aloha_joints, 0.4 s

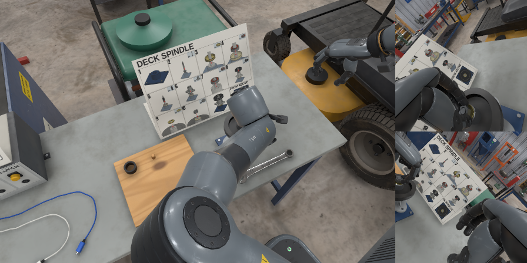R joints 32 107 -21 122 -87 56 -152, 479 -248 285, 1 0 -100, 98 18 1, 44, tips 17 17 123, 26 77 125, 6 77 125, -13 40 67. L joints 110 55 -114 117 69 -29 54, 555 -11 187, 0 2 -100, -71 71 2, 11, tips 17 -30 123, 25 -59 125, 6 -56 124, -13 -40 58. Torso joints 728. Base. Camera 280 351 822, 43 -30 -85, -59 -81 -1
[1.925, 0.955, -1.985, 2.041, 1.211, -0.503, 0.948, 0.12, 0.017, -0.030, 0.123, 0.025, -0.059, 0.125, 0.006, -0.056, 0.124, -0.013, -0.040, 0.058, 0.567, 1.868, -0.371, 2.124, -1.512, 0.983, -2.648, 0.45, 0.017, 0.017, 0.123, 0.026, 0.077, 0.125, 0.006, 0.077, 0.125, -0.013, 0.040, 0.067, 0.728, 0.000, 0.000, 0.000]

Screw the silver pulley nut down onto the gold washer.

[1.838, 0.951, -1.818, 1.892, 1.904, -0.524, -0.082, 0.00, 0.018, -0.044, 0.119, 0.023, -0.050, 0.122, 0.006, -0.051, 0.121, -0.013, -0.041, 0.058, 0.574, 1.852, -0.371, 2.123, -1.525, 0.997, -2.642, 0.45, 0.017, 0.017, 0.123, 0.026, 0.076, 0.125, 0.006, 0.077, 0.125, -0.013, 0.040, 0.066, 0.728, 0.000, 0.000, 0.000]
